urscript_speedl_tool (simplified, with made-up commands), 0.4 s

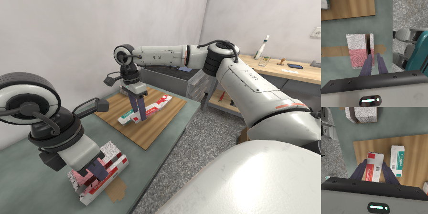R -100 353 371, 7 99 -7, -66 10 75, 57. L -177 345 119, 5 100 -3, 84 -5 -54, 19. Base. Camera 1314, 0 64 77, 100 0 0

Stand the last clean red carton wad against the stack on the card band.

right: speedl(in_tool([-0.014, -0.047, -0.008, 0.31, 0.12, 0.65]), a=5)
right: rq_move(147)
left: speedl(in_tool([0.007, 0.031, -0.033, -0.32, 0.08, -0.63]), a=5)
left: rq_move(188)
set_base([0.000, 0.000, 0.000])
